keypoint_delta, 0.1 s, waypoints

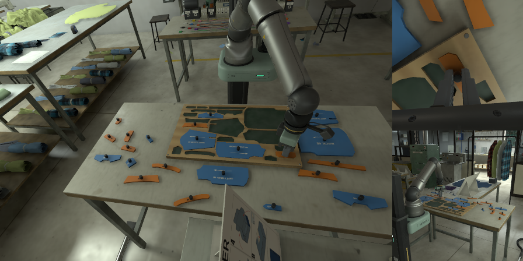R 250 583 437, 0 100 0, -58 0 -82, 11. Base. Camera 616, -9 71 70, 99 12 0

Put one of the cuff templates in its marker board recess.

R500501500513500517487500483 B500500500
